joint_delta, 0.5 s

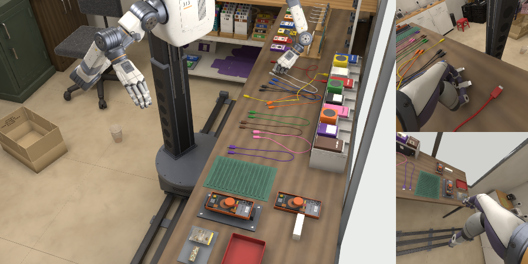R joints -14 59 57 126 75 -102 9, 360 -479 371, 0 0 -100, 100 0 0, 96, tips 15 -12 123, 21 106 124, 4 106 125, -13 107 122, -28 104 102. L joints 62 75 -116 83 -42 58 75, 269 426 -4, -35 -2 -94, -5 100 0, 5, tips 18 -32 106, 18 -60 108, 7 -45 65, -10 -42 58, -21 -41 53. Torso joints 788. Base. Camera 1426 -1067 1237, -59 46 -66, 66 75 -6

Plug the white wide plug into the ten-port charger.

R501501500499501499500500 L556519457526499502516497t500499499i501504498m500500500r500500499l500500500 B500500500
